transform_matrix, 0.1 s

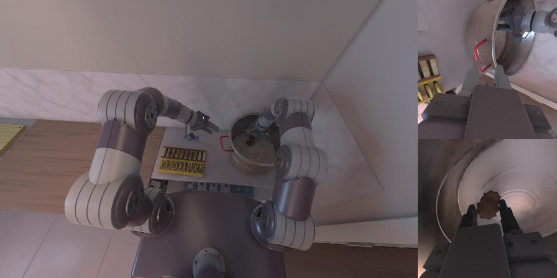R 541 -216 860, 5 12 -99, -68 -72 -12, 44. L 441 23 1043, 14 -69 -71, -20 -72 66, 32. Base. Camera 14 6 1615, 55 5 -84, 9 -100 0
right matrix: 0.731 -0.681 0.046 0.541 -0.680 -0.722 0.124 -0.216 -0.051 -0.122 -0.991 0.860; gripper: 0.044
left matrix: 0.969 -0.204 0.138 0.441 -0.053 -0.720 -0.692 0.023 0.241 0.663 -0.709 1.043; gripper: 0.032
base: 0.000 0.000 0.000

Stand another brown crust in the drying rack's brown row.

right matrix: 0.639 -0.764 0.093 0.517 -0.758 -0.604 0.246 -0.192 -0.132 -0.228 -0.965 0.898; gripper: 0.041
left matrix: 0.966 -0.217 0.139 0.440 -0.055 -0.701 -0.711 -0.002 0.252 0.679 -0.690 1.042
